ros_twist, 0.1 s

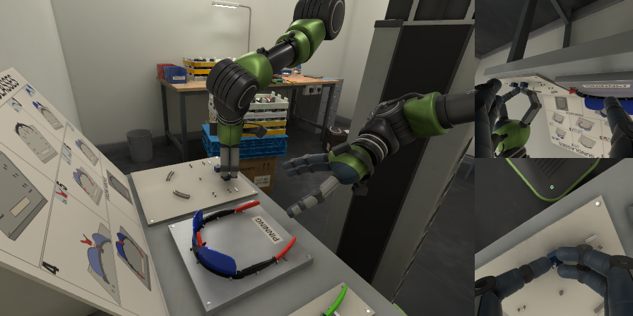R 280 -236 16, 0 1 -100, 59 81 1, 6, tips 0 -12 130, 12 11 131, -12 11 131. L 243 -70 48, 53 -63 -57, 73 68 -6, 126, tips 0 75 145, 12 -74 147, -12 -74 147. Base. Camera 614 184 313, -59 -69 -43, -77 63 4

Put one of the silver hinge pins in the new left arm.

right_twist: {linear: {x: 0.000, y: 0.000, z: 0.000}, angular: {x: 0.00, y: 0.00, z: 0.00}}
right_gripper: {position: 0.003}
right_thumb: {thumb_x: 0.000, thumb_y: 0.025, thumb_z: 0.000}
right_index: {index_x: 0.000, index_y: -0.017, index_z: -0.001}
right_middle: {middle_x: 0.000, middle_y: -0.026, middle_z: 0.000}
left_twist: {linear: {x: 0.000, y: 0.000, z: 0.000}, angular: {x: 0.00, y: 0.00, z: 0.00}}
left_gripper: {position: 0.126}
left_thumb: {thumb_x: 0.000, thumb_y: 0.000, thumb_z: 0.000}
left_index: {index_x: 0.000, index_y: 0.000, index_z: 0.000}
left_middle: {middle_x: 0.000, middle_y: 0.000, middle_z: 0.000}
cmd_vel: {linear: {x: 0.000, y: 0.000}, angular: {z: 0.00}}
